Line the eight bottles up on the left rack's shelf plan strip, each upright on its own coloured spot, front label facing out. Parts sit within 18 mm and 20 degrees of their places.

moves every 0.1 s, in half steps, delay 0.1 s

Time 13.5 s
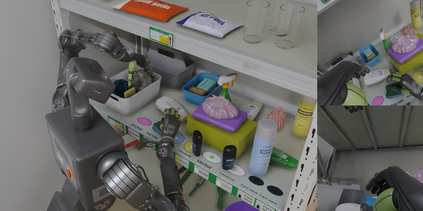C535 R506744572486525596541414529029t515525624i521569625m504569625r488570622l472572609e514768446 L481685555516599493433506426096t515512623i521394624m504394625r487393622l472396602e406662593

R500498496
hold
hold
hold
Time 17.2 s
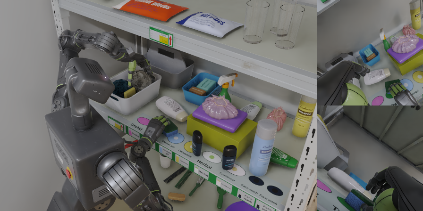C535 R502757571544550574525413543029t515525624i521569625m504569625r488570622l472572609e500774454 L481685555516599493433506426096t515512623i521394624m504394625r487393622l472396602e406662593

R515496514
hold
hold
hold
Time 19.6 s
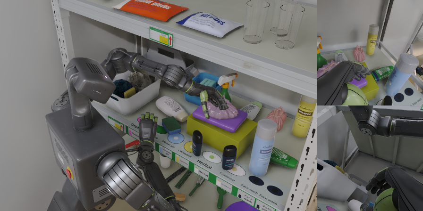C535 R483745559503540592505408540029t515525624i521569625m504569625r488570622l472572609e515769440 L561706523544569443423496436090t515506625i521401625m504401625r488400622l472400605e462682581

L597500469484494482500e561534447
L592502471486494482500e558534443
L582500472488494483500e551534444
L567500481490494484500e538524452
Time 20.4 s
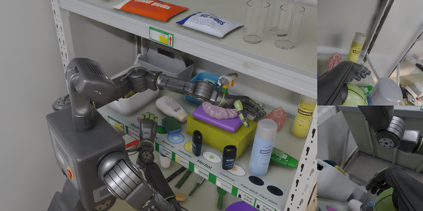C535 R484744559503540592505408540029t515525624i521569625m504569625r488570622l472572609e515769440 L591707514558551436426500433090t515506625i521401625m504401625r488400622l472400605e478692564

hold
hold
hold
R497500501
R496500503
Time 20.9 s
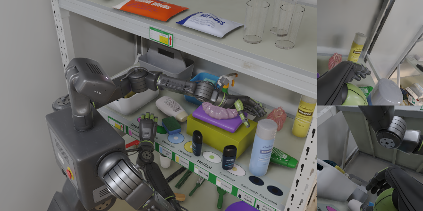C535 R483744559503540592505408540029t515525624i521569625m504569625r488570622l472572609e515769440 L592707514559551437426500432090t515506625i521401625m504401625r488400622l472400605e478691564

hold
hold
hold
L506506487498498499500
L515514474
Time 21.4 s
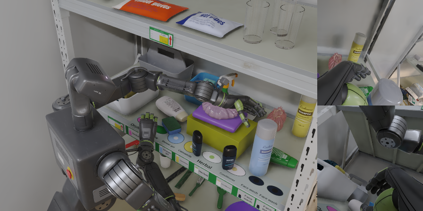C535 R483745560503540592505408540029t515525624i521569625m504569625r488570622l472572609e515769441 L592707514559551437427500432090t515506625i521401625m504401625r488400622l472400605e478692563

L522520464500496500500
L523520465501494498500t500499500m500501500r500502500l500502501
L520520467t500490501i500506501m500504500
L516516476500496500500t500496500i500505500m500505500r500504500l500501500
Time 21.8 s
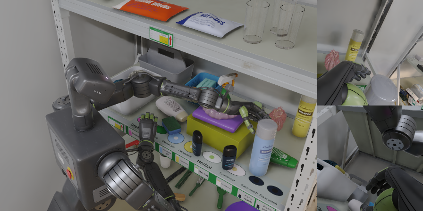C535 R483745560503540592505408540029t515525624i521569625m504569625r488570622l472572609e515769441 L597712507561550438429500430089t515505625i521401625m504401625r488401622l472401605e483695554

L510508485t500497499r500504500l500501501
L504504491t500490500i500505500m500504500l500503501
Lt499500500i501500500m500501500
Lt500503500i500499500l501502501
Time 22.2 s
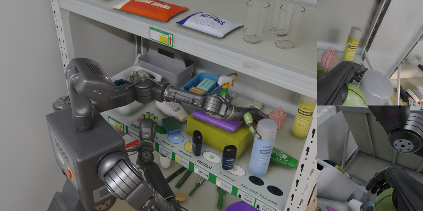C535 R483745560503540592505408539029t515525624i521569625m504569625r488570622l472572609e515769441 L600714504561550439430500429072t515495625i521408626m504407625r488405622l472404606e484696551

Lt500497499i500504499m500506500r500506500l500510503
Lt500491499i500511499m500512500r500512500l500513503
Lt500490500i500511500m500512500r500512500l500510502
Lt500499500m499500500l500503500
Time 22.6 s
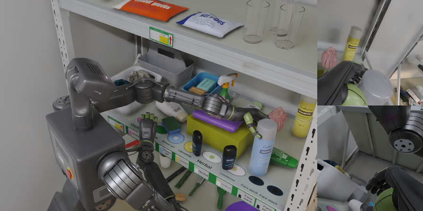C535 R483745560503540592505408540029t515525624i521569625m504569625r488570622l472572609e515769441 L600714504562550439430500429065t515493624i521414625m504413625r488414622l472416609e484696551

Lt501483499i500507500m500502499r500502500
Lt502465495i499514499m500506499r500503500
Lt504454489i499521497m500511498r500505499
L496492498t503457489i499523497m500512498
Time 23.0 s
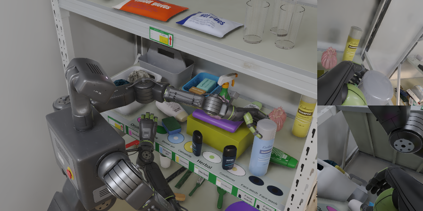C535 R483745560503540592505408540029t515525624i521569625m504569625r488570622l472572609e515769440 L600714504562550439430500429063t515491624i521414625m504413625r488417622l472417609e484696551

L496484498t503457488i500526496m501515498r500507499l500502500
L496472500
L495462502t504457488e499480497
L493462501499500497500e499478497
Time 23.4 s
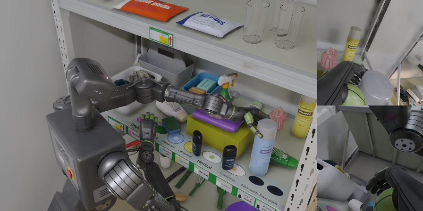C535 R484745560503540592505408540029t515525624i521569625m504569625r488570622l472572609e514769440 L600712503561550439430500429061t514490624i521415625m504413625r487417621l472418609e484694550

L493466501
L493478501
hold
hold
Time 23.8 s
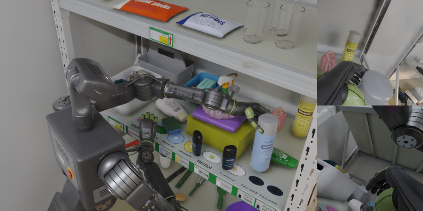C535 R483745560503540592505408539029t515525624i521569625m504569625r488570622l472572609e515769441 L600707503562550439430500429061t514490624i521415625m504413625r487417621l472419609e484692550

hold
L487478496500506500500
L475464488500512500500
L455460474501524498500t507456488i499525497r501507500
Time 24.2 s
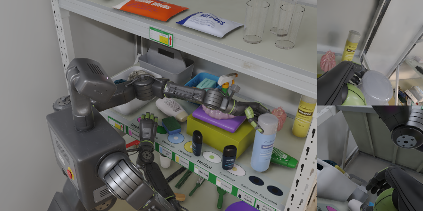C535 R484745560503540592505408540029t515525624i521569625m504569625r488570622l472572609e515769441 L599705503560550437428500431061t513490624i521415625m504413625r487417621l472419609e483691552

L437470461500538500500
L419474457500546500500e475488552
L409478459500548500500e472492555
L402482469500550500500e472506555
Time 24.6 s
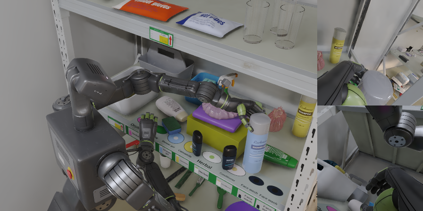C535 R483745560503540592505408539029t515525624i521569625m504569625r488570622l472572609e515769441 L587701495544550425414500449061t515490625i520415625m504413625r487417622l472419609e480689559

L399486480500552500500e472524553
L397488502500550500500
L399488521499548502500
L403492540499546502500
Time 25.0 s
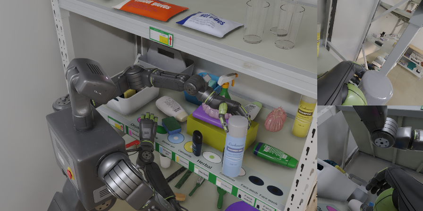C535 R483745560503540592505408540029t515525624i521569625m504569625r488570622l472572609e515769441 L563698491511550414401500487061t515490625i520415625m504413625r487418622l472419609e471695574

L406494553499544502500
L409496561499542502500
L412494564499542502500
L416494569499540502500e467530528
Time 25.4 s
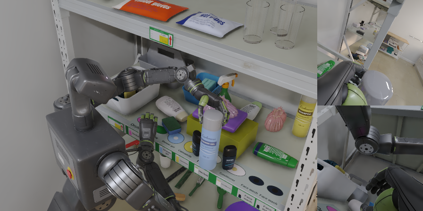C535 R483745560503540592505408540029t515525624i521569625m504569625r488570622l472572609e515769441 L543698503485550415401499517061t516490625i520415625m504413625r487418622l472419609e463705583

L422496571499536502500e467518527
L429496579499532502500t503456488i500525496
L437498585499528502500
L453500595499522502500
